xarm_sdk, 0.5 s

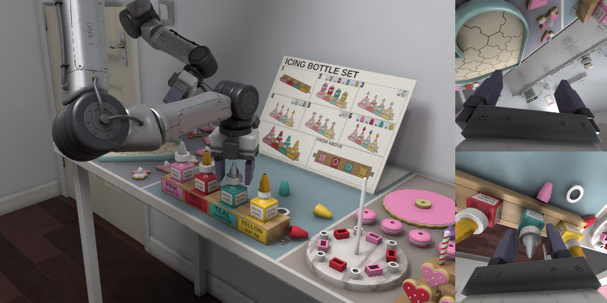R 319 -196 105, 0 0 -100, 98 -19 0, 52. L 114 180 140, -50 -59 -64, 19 -79 59, 94. Base. Camera 363 -1196 570, -6 92 -38, 100 6 0
right.set_servo_cartesian([318.6, -196.3, 105.2, 180.0, 0.1, 79.0])
right.set_gripper_position(472)
left.set_servo_cartesian([113.7, 180.3, 139.7, 137.3, 30.1, -11.6])
left.set_gripper_position(850)
base.move(0.0, 0.0, 0.0)

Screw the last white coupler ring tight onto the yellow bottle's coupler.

right.set_servo_cartesian([349.7, -193.4, 162.0, 179.9, 0.0, 100.6])
left.set_servo_cartesian([113.6, 180.1, 139.7, 137.3, 30.1, -11.6])
base.move(-0.1, 0.1, 0.0)
